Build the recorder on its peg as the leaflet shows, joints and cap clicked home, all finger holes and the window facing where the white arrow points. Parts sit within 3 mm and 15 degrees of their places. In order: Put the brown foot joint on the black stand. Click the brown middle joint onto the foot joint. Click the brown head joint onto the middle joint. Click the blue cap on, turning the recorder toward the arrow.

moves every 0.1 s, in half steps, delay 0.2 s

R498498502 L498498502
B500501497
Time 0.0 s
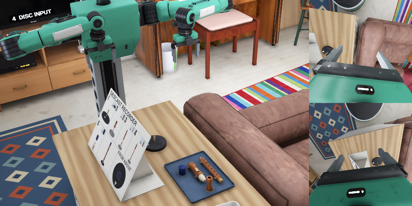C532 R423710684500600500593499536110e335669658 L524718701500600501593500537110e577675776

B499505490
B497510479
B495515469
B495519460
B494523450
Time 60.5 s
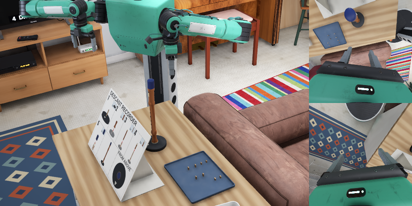C532 R396710731501600500587499450110e320669784 L507701640499600500500500600054e583677682

L505498505
hold
hold
hold
hold
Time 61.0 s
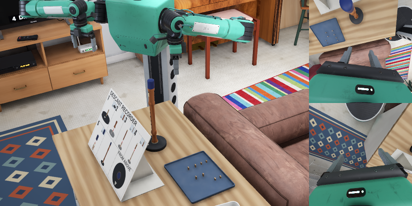C532 R396710731501600500587499450110e320669784 L509702641500600500500500600054e585677683

hold
hold
hold
hold
hold
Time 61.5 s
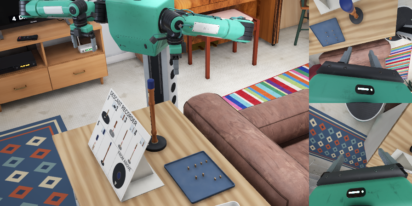C532 R396710731501600500587499450110e320669784 L509702641500600500499500600054e585677683

hold
hold
hold
hold
hold
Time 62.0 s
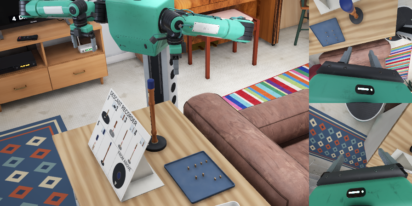C532 R396710731501600500587499450110e320669784 L509702641500600500499500600054e585677683

done
